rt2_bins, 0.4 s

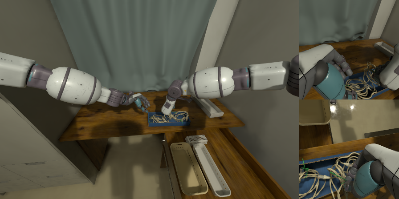R 761 -151 227, 66 -24 -71, -46 63 -63, 0, tips 22 50 152, 26 65 154, 9 56 78. L 715 21 291, -7 -64 -76, -99 12 0, 41, tips 21 -27 153, 30 -88 154, 6 -89 154. Base. Head 0 36. Camera 173 0 751, 81 0 -58, 0 -100 0

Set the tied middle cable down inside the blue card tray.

0 122 133 119 118 127 167 255 128 128 128 128 128 128 128 128 128 128 128 128 128 128 128 168 128 128 128 128 128 128 128 128 128 128 128 128 128 128
